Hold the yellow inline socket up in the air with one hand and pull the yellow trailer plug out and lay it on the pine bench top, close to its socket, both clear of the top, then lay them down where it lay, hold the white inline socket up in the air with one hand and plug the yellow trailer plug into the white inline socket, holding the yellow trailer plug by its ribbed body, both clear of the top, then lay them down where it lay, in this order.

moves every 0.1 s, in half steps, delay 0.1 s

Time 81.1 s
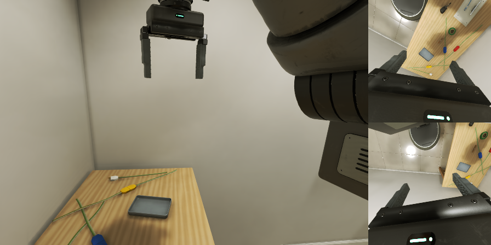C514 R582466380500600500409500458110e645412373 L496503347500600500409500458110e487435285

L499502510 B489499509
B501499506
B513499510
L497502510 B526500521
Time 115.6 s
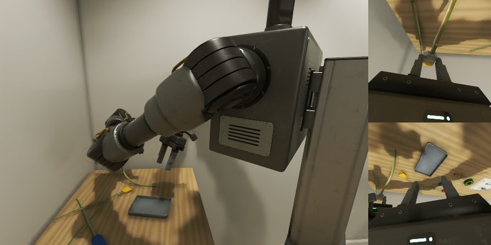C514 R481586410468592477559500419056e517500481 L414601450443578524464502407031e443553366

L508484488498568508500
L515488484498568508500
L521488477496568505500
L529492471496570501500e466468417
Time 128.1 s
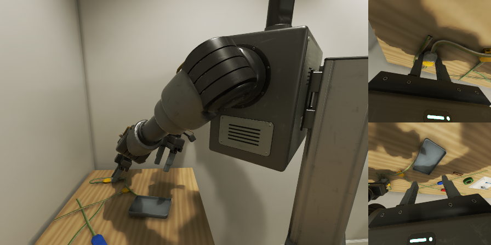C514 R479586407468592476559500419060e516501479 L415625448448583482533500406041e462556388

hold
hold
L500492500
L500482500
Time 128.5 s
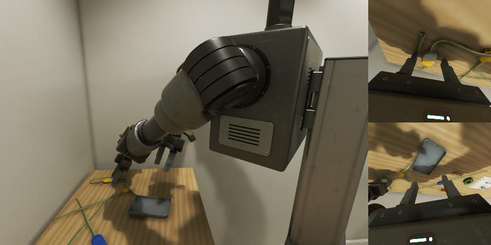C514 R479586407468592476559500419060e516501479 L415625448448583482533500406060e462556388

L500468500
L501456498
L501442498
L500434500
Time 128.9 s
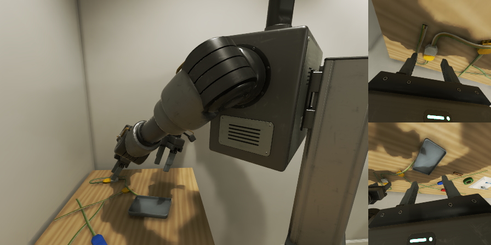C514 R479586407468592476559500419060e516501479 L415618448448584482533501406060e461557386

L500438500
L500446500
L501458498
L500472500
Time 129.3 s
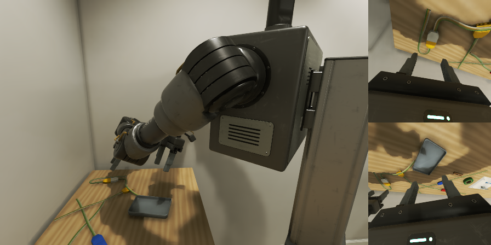C514 R479586407468592476559500419060e516501479 L415605448448584482533501406060e461558385

L500486500
hold
hold
hold
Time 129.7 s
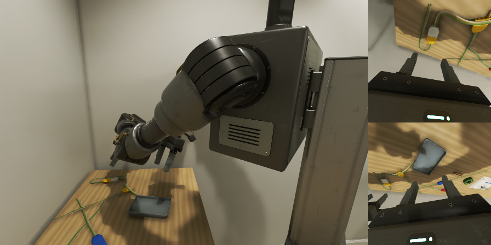C514 R479586407468592476559500419060e516501479 L415603448448583482533500406060e461558386

hold
hold
hold
hold
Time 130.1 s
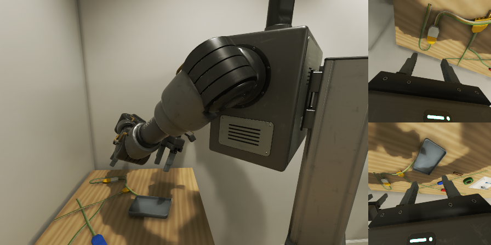C514 R479586407468592476559500419060e516501479 L415603448448583482533500406060e461557386

hold
hold
hold
hold
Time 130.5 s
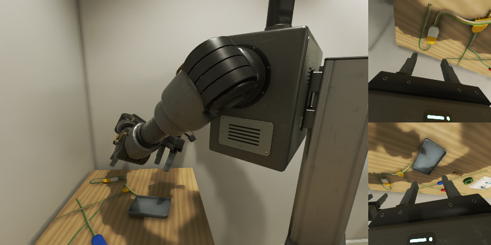C514 R479586407468592476559500419060e516501479 L415603448448583482533500406060e461557386

done
